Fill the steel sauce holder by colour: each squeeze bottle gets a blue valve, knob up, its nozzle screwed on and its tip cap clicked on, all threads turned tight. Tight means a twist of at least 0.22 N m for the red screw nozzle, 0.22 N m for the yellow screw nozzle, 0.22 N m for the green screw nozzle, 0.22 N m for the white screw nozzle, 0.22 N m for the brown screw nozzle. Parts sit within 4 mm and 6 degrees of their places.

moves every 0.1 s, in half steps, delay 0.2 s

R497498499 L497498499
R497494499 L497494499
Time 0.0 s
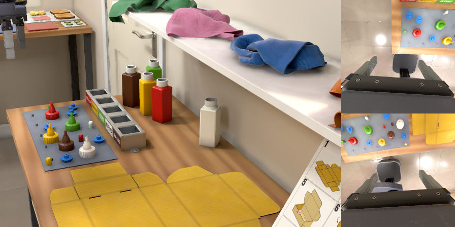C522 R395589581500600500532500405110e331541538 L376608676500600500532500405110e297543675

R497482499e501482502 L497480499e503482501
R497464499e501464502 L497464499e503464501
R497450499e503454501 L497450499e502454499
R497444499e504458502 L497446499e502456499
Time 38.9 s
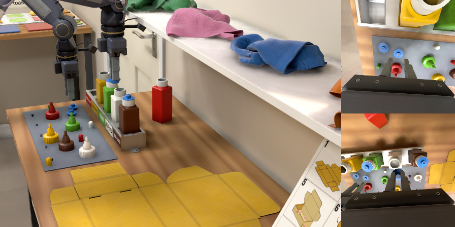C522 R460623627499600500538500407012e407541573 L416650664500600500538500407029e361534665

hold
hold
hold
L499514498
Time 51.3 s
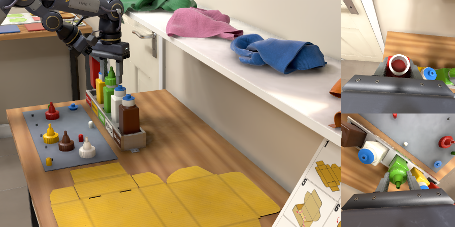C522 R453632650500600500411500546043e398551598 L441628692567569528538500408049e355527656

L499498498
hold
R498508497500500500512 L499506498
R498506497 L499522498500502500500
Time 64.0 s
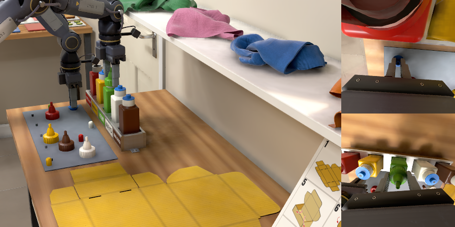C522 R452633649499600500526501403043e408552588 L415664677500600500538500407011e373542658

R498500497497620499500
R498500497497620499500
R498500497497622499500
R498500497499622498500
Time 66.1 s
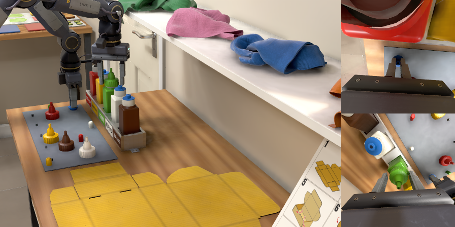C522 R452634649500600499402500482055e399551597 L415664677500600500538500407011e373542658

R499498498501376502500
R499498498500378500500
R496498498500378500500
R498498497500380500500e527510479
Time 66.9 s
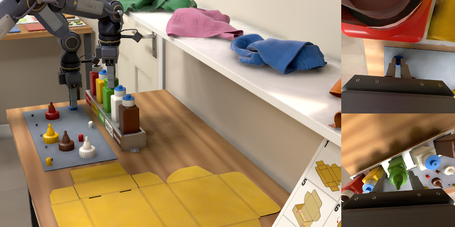C522 R453634649500600500527500404055e408552588 L415664677500600500538500407011e372542658

R499500498500380500500
R497498499500378500500
R496498498500378500500
R498498497500378500500
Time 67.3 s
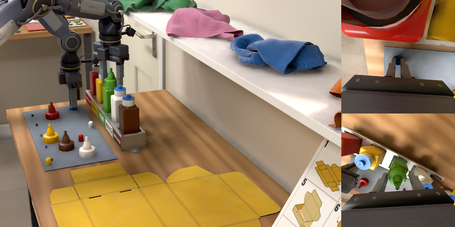C522 R453634649500600500592500460055e412554585 L415664677500600500538500407011e372542658

R498500497500378500500
R499500498500378500500
R497498499500378500500
R497498499500378500500
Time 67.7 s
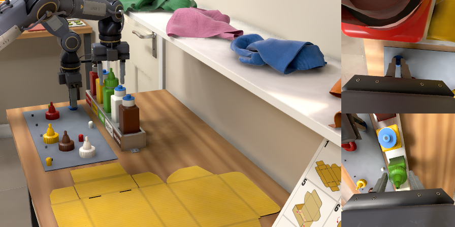C522 R453634649500600500583500556055e415556583 L415664677500600500538500407011e372542658

R499498498500380500500
R499498498500382500480
R499498498500404500500
R497500499500430500500
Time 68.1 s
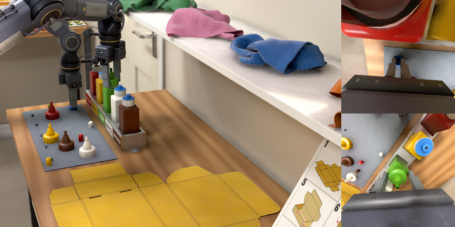C522 R453633649500600499522501598055e418559581 L415664677500600500538500407011e372542658

R499500498500462500500
R498500497500486500500
hold
R499500498500504500500
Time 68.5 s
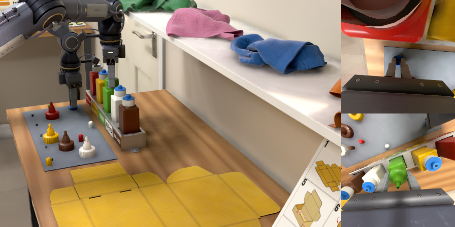C522 R453633649500600500489500599044e419560580 L415664677500600500538500407012e372542658

R499500498500524500500
R497500499500552500500
R497500499500584500500
R496500498500608500500e495494506
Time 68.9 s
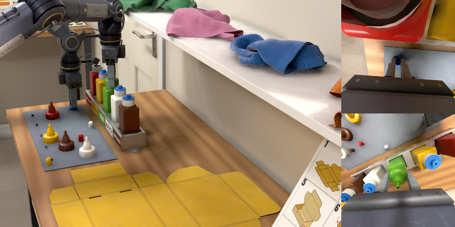C522 R453633649500600500514500599044e418559580 L415664677500600500538500407012e372542658

R498500497500620500500
R499500498500622500500
R499500498500620500500
R499500498500624500500
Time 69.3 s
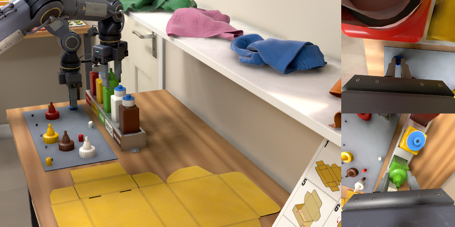C522 R452633649500600500577500564043e416557582 L415664677500600500538500407012e373542658

R499500498499622498500
R499500498499620498500
R499500498499620498500
R499500498499622498500
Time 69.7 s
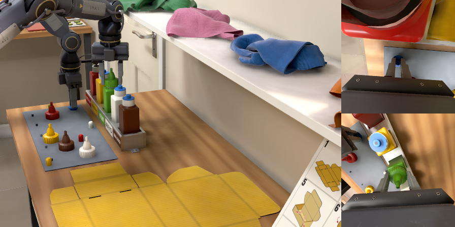C522 R452634649500600500598500480043e413554585 L415664677500600500538500407012e373542658

R499500498499620498500
R501500497499622498500 L497496499
R501500497500622500500 L497480499
R501500497499622498500 L499460498
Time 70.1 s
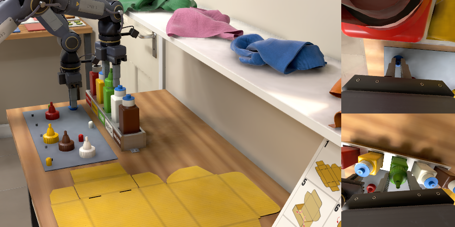C522 R452634649500600500536500407043e409552588 L415663677500600500538500407012e373542658

R498502497499620498500 L500432500
R498502497499622498500 L502410503
R498502497499620498500 L508394509
R499502496500620500500 L517388515500500500500
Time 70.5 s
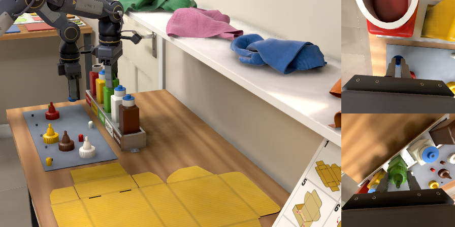C522 R452634649500600500460500408043e404551592 L415651678500600500538500407012e365535656

R499502496498622501500e488506515 L535392527
R499502496498622501500 L552406534
R499502496498622501500 L566438537
R499500498499622498500 L572466535
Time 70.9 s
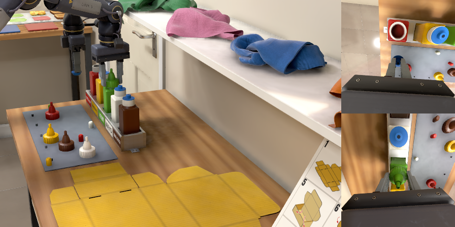C522 R452634649500600500404500470044e401551595 L422629683500600500538500407012e359531657

R500500500499600498500 L561490529
R500500500500576500500 L542498520
R501500497502542499500 L521500505
R499500496502518499500 L507498500
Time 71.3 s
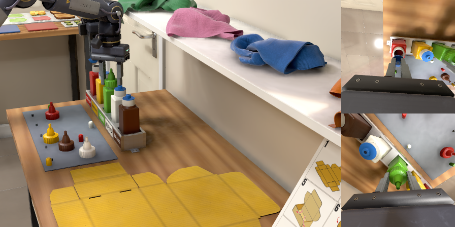C522 R452634650500600500410500543044e398551598 L435624690500600500538500407012e368538659

R499500496500506500500
hold
hold
R499500496500514500500 L497512495
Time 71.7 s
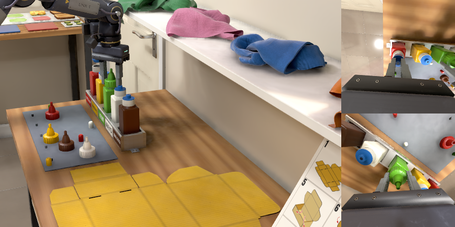C522 R452634649500600500411500546044e397551598 L436624690500600500538500407012e368538660

R499500496500524500500 L495524496
R501500497499520498500 L495530496
L498530497
R502500499500504500500 L499528498
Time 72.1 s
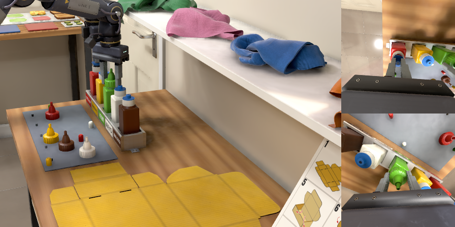C522 R452634649500600500416500554043e397551599 L435629690500600500538500407012e369539660

R502500499500504500490 L499526498500498500513
L496526498
hold
hold
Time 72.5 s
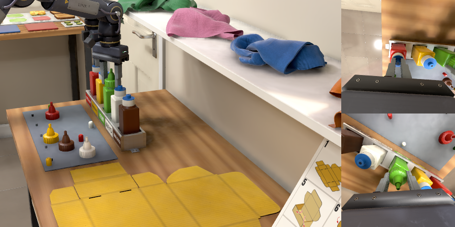C522 R452634649500600500416500555043e397552599 L436631690501600500538500408016e370540660

L498522497
L498510497
L498498497
L498496497
L498496497
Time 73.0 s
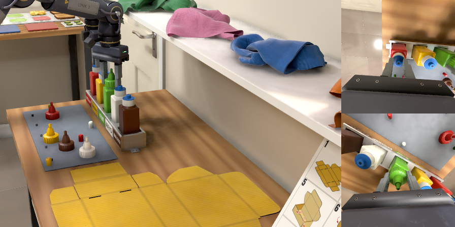C522 R452634649499600500417500555043e397552599 L435630690500600500538500408025e370540660

hold
hold
R499498498501502497513
hold
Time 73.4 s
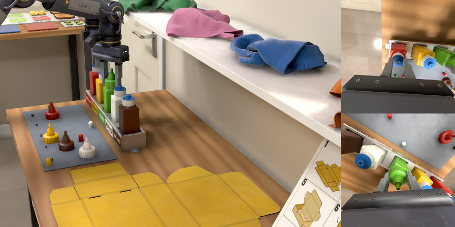C522 R452634649499600500417499555043e397552599 L435630690500600500538500408025e370540660

R501496497
R499496498500496500500
R497498499500476500500
R497500499500450500500
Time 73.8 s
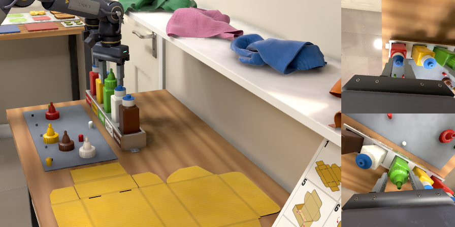C522 R453634649500600500417500555056e397551599 L435630690500600500538500408025e370540660

R497498499500418500500
R498498497500394500500
R498498497500382500500
R499498498501380502500
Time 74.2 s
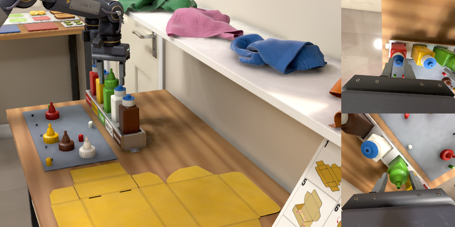C522 R452634649500600499400500493056e399551597 L435630690500600500538500408025e370540660

R499498498501376502500
R499500498500378500500
R498500497500378500500
R498498497500384500479
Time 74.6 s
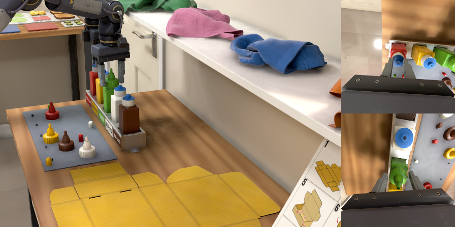C522 R453634649500600500434500425056e403551593 L435630690500600500538500408025e370540660

R499498498501402502500
R499498498500430500500
R499500498500462500500
hold
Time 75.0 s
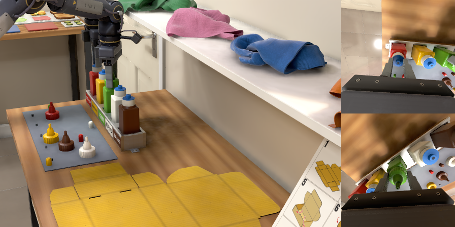C522 R453634649500600500498500400044e406552590 L435630690500600500538500408025e370540660

hold
R498500497500502500500
R498500497500520500500
R498500497500548500500
R497500499500578500500
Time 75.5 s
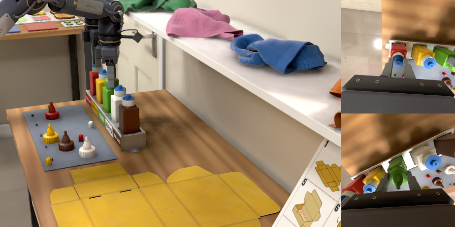C522 R453634649500600500501500400044e406552590 L435630690500600500538500408025e370540660

R498500497500604500500
R498500497500616500500
R498500497500618500500
R498500497500620500500
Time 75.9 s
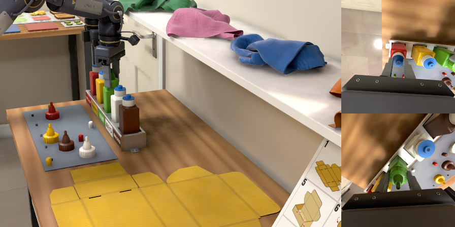C522 R453634649500600500445500416044e403551593 L435630690500600500538500408025e370540660

R499500498500622500500
R499500498499620498500e490506517
R499500498500616500500
R501500497500594500500 L499498498
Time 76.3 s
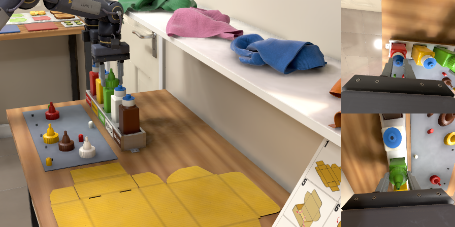C522 R452634649500600500401500485044e400551596 L435630690500600500538500408025e370540660

R501498497500572500500
R501498497500542500500
hold
hold
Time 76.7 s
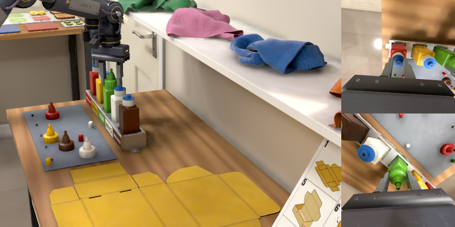C522 R452634649499600500410500544044e398551598 L435630690500600500538500408025e370540660

hold
R501498497499502498512
hold
R501496497
hold
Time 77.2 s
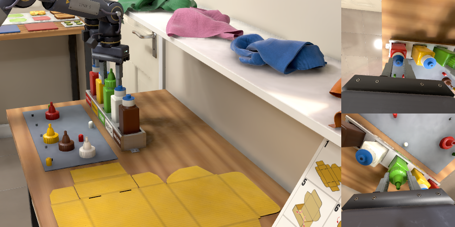C522 R452634649500600500411500546046e398551598 L435630690500600500538500408025e370540660

hold
hold
hold
hold
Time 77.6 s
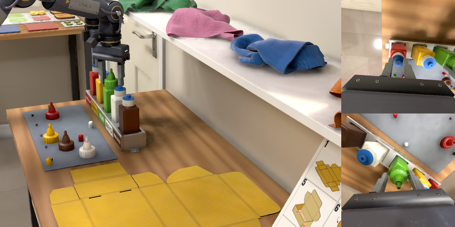C522 R453634649500600499411500546056e398551598 L435630690500600500538500408025e370540660

hold
R498498497500498500500
R498496497500484500500
R499494498501468502500
R499490498501444502500
R499484498500424500500
R497460499502410499500
